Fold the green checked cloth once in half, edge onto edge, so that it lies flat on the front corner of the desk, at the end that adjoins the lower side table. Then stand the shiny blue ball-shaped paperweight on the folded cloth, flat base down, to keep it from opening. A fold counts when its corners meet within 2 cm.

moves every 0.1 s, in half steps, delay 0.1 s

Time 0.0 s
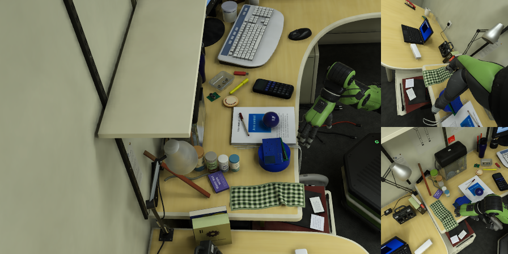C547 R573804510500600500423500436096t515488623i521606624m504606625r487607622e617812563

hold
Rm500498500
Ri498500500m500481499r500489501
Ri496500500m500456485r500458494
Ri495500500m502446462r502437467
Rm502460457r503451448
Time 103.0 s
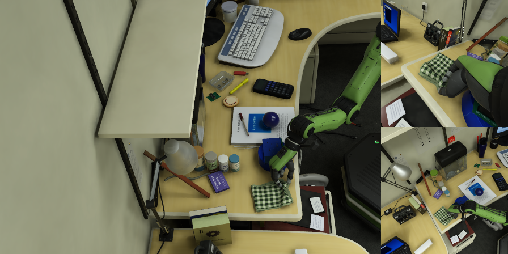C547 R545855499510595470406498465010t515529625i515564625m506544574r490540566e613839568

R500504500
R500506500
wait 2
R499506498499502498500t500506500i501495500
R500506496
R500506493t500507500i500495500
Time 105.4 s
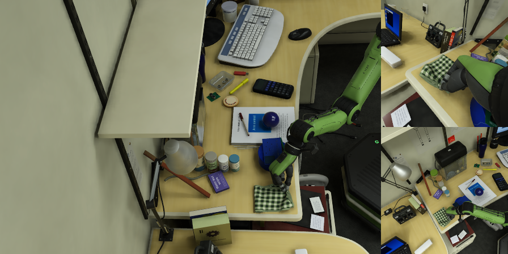C547 R544855493512594467406500466000t515540625i517553626m506544567r490541558e612836565

R497474502502502499500t500512496i500489496r500501499
R495474503t500508498i500492498
R493478504i501492498m500500502r500500502
R495486503m500500503
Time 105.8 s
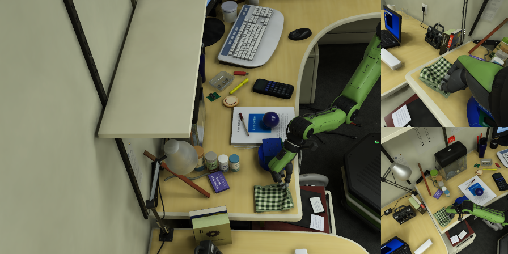C547 R544851494512594467406501466000t514539625i516553626m506544564r490542556e610834564

R497492502m500500503r500500503
hold
Rm500500501
Rr500499501
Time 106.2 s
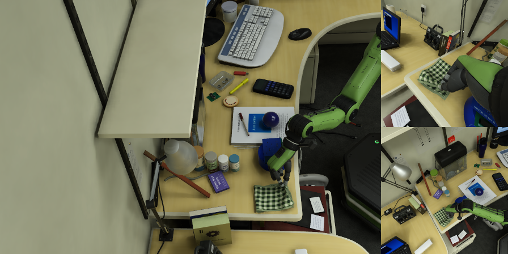C547 R543849494512594468406501467000t514540625i516554626m506544567r490542560e610833564

Rm500500501
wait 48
R504502502
R507506507
R508510509
R508512509
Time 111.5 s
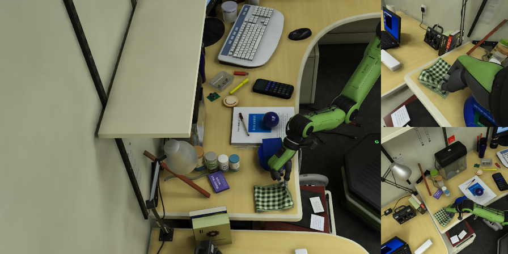C547 R544849495512594468406500467000t514540625i516553626m506544568r490541561e610834565

R507512507
R504512507
R503514505
R502512503500500500500
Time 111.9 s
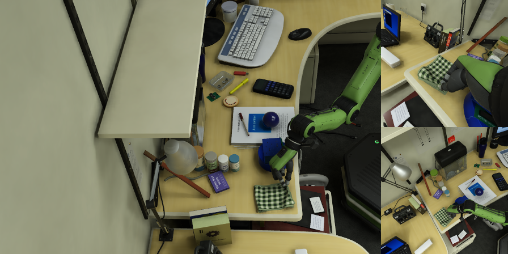C547 R545852497512594468406500467000t514540625i516554626m506544568r490541561e612837566

hold
hold
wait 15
Rt501505498i501495498m500500501r500500501
Rt501497499i500503500m500499504r500500503
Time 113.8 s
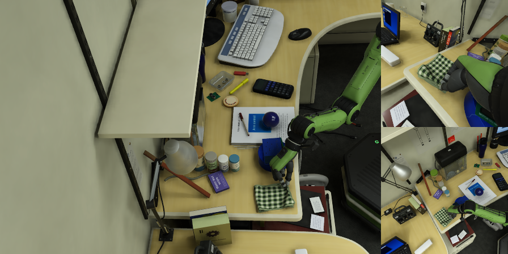C547 R545853497512594468406500467000t514540625i516554626m506544568r490541561e612838567

Rt501491499i499509499m500500505r500499505
Rt501490499i499510499m500500505
Rt500492500m500500502
Rm500500501
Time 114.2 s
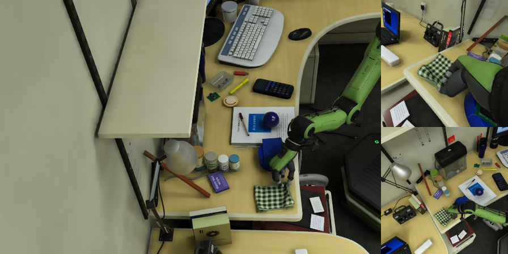C547 R545853497512594468406500467007t515531624i516562625m506544574r490540565e612838567

Rt500499500
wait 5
R500498500
R500492500
R500482500
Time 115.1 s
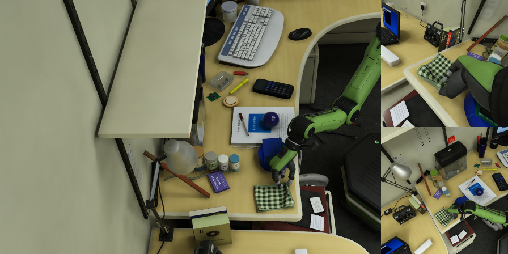C547 R545853497512594468406500467010t515529624i515564625m507544574r490540566e612838567

R500472500
R500466500
R500462500
R502464499
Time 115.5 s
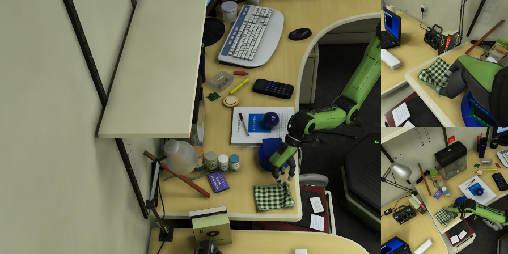C547 R545846497512594468406500467010t515529624i515564625m507544574r490540566e611835565

R502468499
R500480500
hold
hold
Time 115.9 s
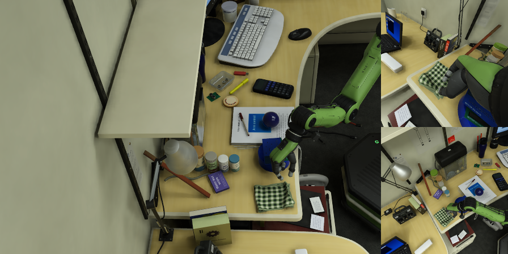C547 R545841497512594468406500467010t515529624i515564625m507544574r490540566e609833564

hold
R502504480498496501500t500502500i500499500
R501510460497494499500t500505500i500497500
R500516443496494498500
R501520441496496498500t500504500i500497500
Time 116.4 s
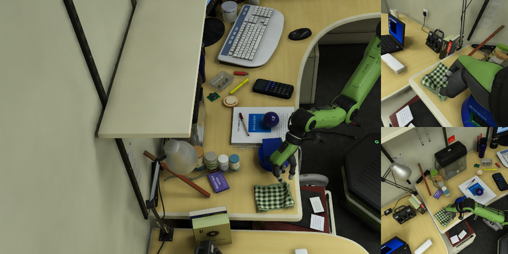C547 R545842493512594467406500465007t515531624i516563625m507544574r490540566e610832562

R499524446496496498500t499504500i500496500
R499526456
R495522473500498500500t500502500i501496500
R494516487t501508498i501492498m500500499
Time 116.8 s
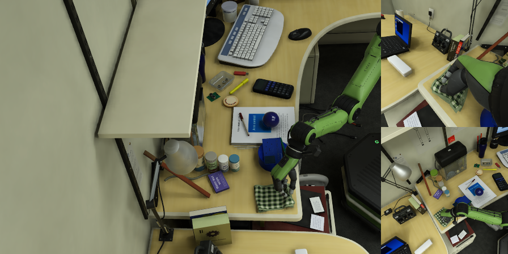C547 R545848481516593466408501462000t515537624i516558625m507544574r490540566e610826557

R494514494t500501500i500498500m499500500
R494514494t501507498i501494498m500500499r500500499
R494514494t500497501i500503501m500500501r500500501
R494512494i500502501r500500501
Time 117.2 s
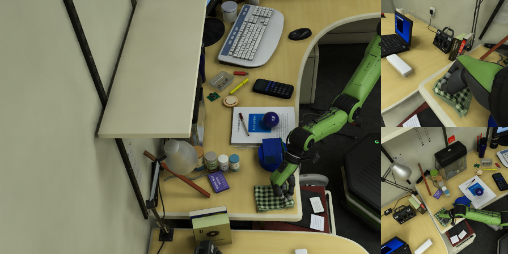C547 R544851479516593466408501461000t515540624i516554625m506544574r490540566e609824557

R494510494
R495510496
hold
hold
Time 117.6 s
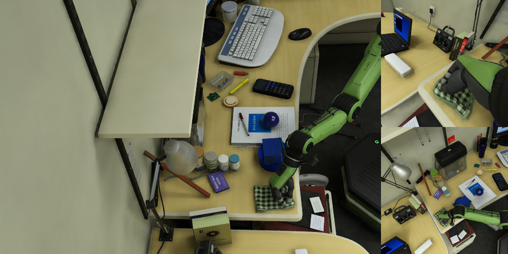C547 R543853478515593466408501461000t515538624i516556626m506544575r490540566e608823556

R500500500
hold
hold
R498500497
R495500496
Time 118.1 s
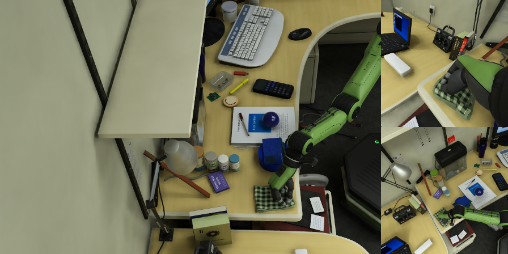C547 R543854478515593466408501462000t515538624i516556626m506544575r490540566e608823556

R494502494
R494502494
R494500494
R494500494
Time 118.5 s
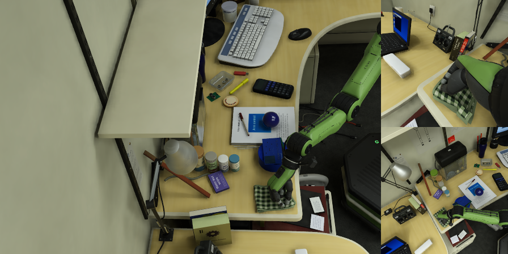C547 R542854476515593466408501462000t515538624i516556626m506544575r490540566e607821556

hold
hold
hold
R500486500501496502500
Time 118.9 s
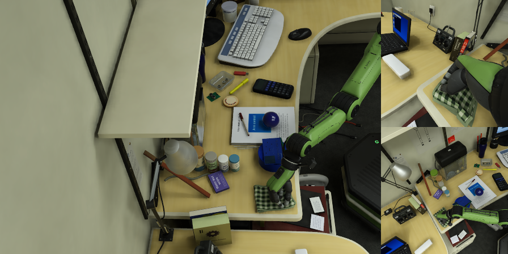C547 R541854476515593466408501462000t515538624i516556626m506544575r490540566e607819555

R500470500505494504500
R497454502508490505500
R494448509510490505500
R488448522511490507500
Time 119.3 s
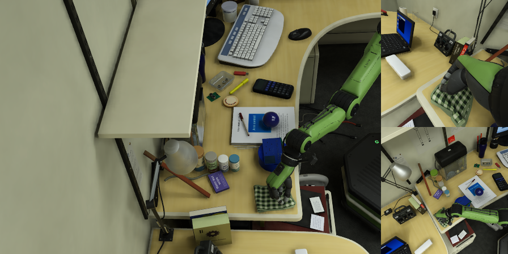C547 R540847476514595471410500457000t515538624i516556626m506544575r490540566e606817554

R482456532511492507500
R478462537511492507500
R480466536511494507500
R481472533510494505500
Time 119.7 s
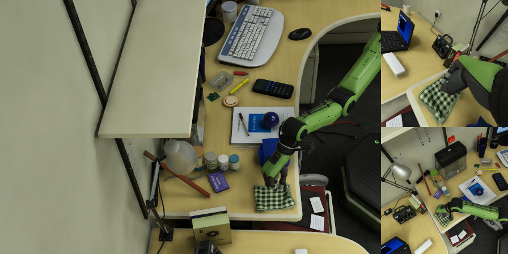C547 R536837485510598481413499451000t515538624i516556626m506544575r490540566e602813556

R484476527508496505500
R491486515504498502500
hold
hold
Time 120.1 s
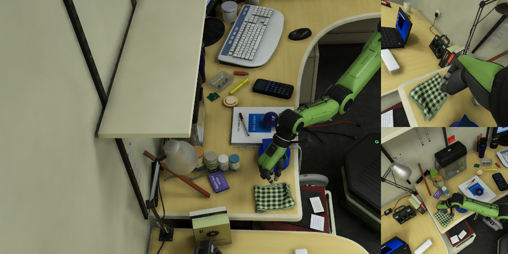C547 R534834489508598484414499449000t515538624i516556626m506544575r490540566e600811557

hold
R500488519497502507500t500496500i499504500
R503476538491504513500t500487500i499513500
R506474558486508516500t500480500i499520500
R508474570485512517500t500475500i499525500
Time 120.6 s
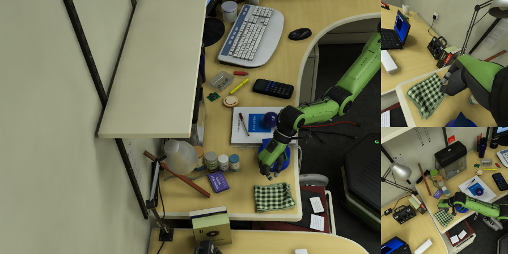C547 R533831494502598480413492451009t515530625i516564626m506544575r490540566e602821562

R510480584488516515500t500474500i500526500
R511488592492518510500t500473499i500526499
R511496597496518505500t500480499i500519499
R509498598499520503500
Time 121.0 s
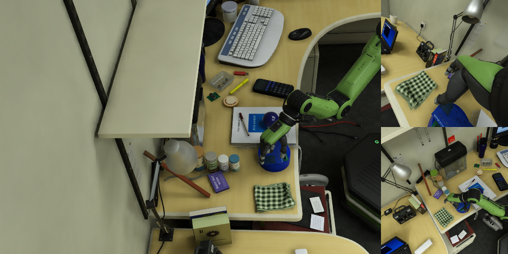C547 R535827509490596472410480461053t515501625i515594626m506544575r490540566e604833570

R508500599504520502500
R507500597506520501500
R508500596507520500500
R508502596508520502500
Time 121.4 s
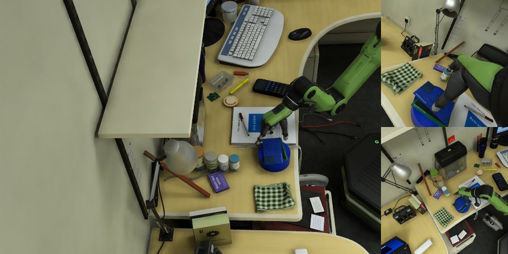C547 R536827530484595475406477475069t515490624i515603625m506544575r490540566e603840584

R507502597510520501500
R507502597512522500500
R507502595512522500500
R507508590513522499500
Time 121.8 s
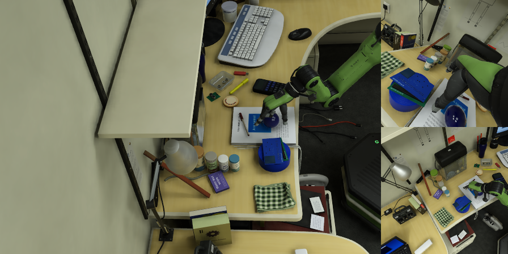C547 R538827551479597484403477488069t515490624i515602625m506544575r490540566e601843599

R503518581513520494500
R502526567513518490500
R502530548511516488500
R500528531507512489500
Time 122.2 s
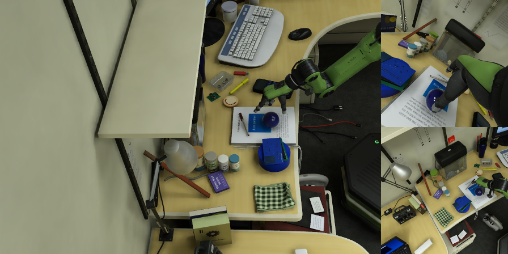C547 R539831569481598496402481501069t515490624i515602625m506544575r490540566e600843612

R501518516
hold
R500498500502500499500
R500498500
